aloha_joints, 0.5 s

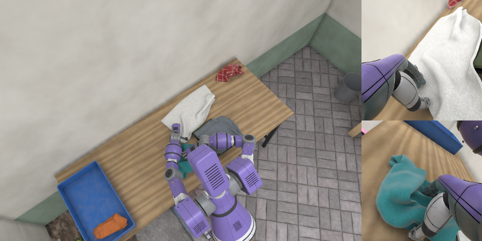R joints 65 49 -61 110 69 -53 -22, 430 -92 22, 1 0 -100, 33 94 1, 78, tips 15 3 124, 21 95 125, 4 95 125, -12 94 121. L joints 86 -8 -69 36 44 -34 12, 659 -135 19, 13 -9 -99, -81 57 -16, 30, tips 14 -25 124, 21 -69 126, 4 -69 126, -12 -70 121. Torso joints 425. Base. Camera -87 275 1983, 37 -22 -90, -59 -80 -5
[1.504, -0.137, -1.201, 0.632, 0.762, -0.598, 0.212, 0.31, 0.014, -0.025, 0.124, 0.021, -0.069, 0.126, 0.004, -0.069, 0.126, -0.012, -0.070, 0.121, 1.135, 0.853, -1.073, 1.914, 1.205, -0.921, -0.386, 0.81, 0.015, 0.003, 0.124, 0.021, 0.095, 0.125, 0.004, 0.095, 0.125, -0.012, 0.094, 0.121, 0.425, 0.000, 0.000, 0.000]

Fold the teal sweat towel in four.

[1.489, -0.143, -1.203, 0.600, 0.766, -0.570, 0.198, 0.48, 0.016, -0.009, 0.126, 0.021, -0.069, 0.126, 0.004, -0.070, 0.125, -0.012, -0.070, 0.121, 1.137, 0.846, -1.077, 1.905, 1.202, -0.928, -0.385, 0.55, 0.016, 0.025, 0.123, 0.021, 0.081, 0.125, 0.004, 0.088, 0.125, -0.012, 0.087, 0.121, 0.425, 0.000, 0.000, 0.000]
